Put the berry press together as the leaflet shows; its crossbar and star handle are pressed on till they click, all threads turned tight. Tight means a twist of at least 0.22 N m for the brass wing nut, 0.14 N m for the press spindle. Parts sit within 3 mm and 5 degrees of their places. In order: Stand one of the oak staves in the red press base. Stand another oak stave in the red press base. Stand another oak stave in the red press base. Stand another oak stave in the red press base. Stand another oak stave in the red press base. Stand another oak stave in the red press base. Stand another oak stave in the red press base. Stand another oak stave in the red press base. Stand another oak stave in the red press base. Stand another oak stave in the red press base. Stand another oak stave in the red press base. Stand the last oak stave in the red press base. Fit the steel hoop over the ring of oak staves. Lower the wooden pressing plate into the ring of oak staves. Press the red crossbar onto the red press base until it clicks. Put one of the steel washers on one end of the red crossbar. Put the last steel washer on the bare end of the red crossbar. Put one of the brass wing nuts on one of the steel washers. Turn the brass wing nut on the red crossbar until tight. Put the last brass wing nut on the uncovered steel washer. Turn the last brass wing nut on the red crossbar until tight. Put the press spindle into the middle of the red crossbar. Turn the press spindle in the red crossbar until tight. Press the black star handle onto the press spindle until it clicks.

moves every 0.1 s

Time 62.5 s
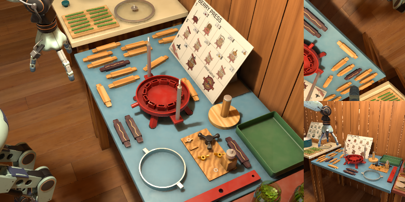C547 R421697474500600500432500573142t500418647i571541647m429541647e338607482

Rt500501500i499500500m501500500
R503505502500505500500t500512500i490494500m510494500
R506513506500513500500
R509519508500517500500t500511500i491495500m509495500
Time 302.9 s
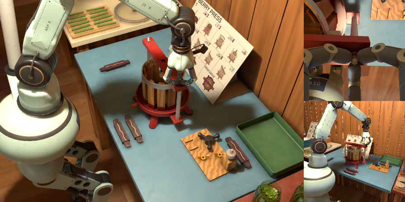C547 R523720477500600500496500400010t500487633i512506633m490506633e445617483

R500507500
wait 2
Rt500502499i496498497m503498498
Rt500501500i499499499m501499499
Rt500499500i501501500m499501500
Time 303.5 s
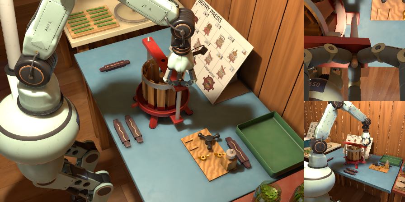C547 R523721477500600500496500400010t500487632i512506632m489506633e446618483

Rt500496500i503502500m497502500
Rt500494500i505503500m495503500
Rt500492501i507504501m492504501
Rt500493501i506504501m492504501
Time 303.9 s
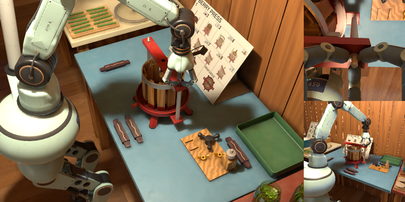C547 R523722477500600500496500400016t500484632i514508632m487508632e446618483

Rt500494501i505503501m493504501
Ri504503501
R500500500t500497501
R500498500t500499501
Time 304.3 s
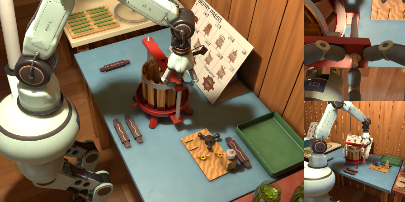C547 R523721477500600500496500400029t500478632i520511632m480511632e446618483

R500492500t500505499i495497498m505497498
R500484500t500511495i488493493m512493493
R500476499t500515492i482489488m518490488
R500473499t500501500i499499500m501499500
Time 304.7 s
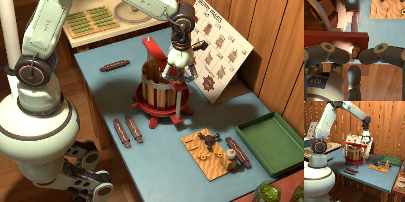C547 R523717477500600500496500400016t500484630i513508629m486508629e443616483

R500482500t500493504i507504505m493504505
Rm490506508
Ri506504504
hold
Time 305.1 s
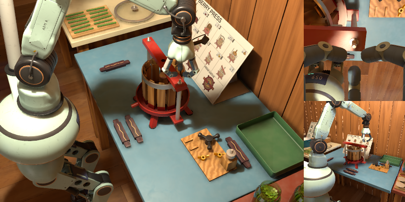C547 R523710477500600500496500400023t500480632i517509632m483510632e442616483

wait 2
Rt500498502i502501502m498501502
Rt500485511i513508511m486508511
Rt500466516i533519517m467519517
Rt500449512i547527512m453527512
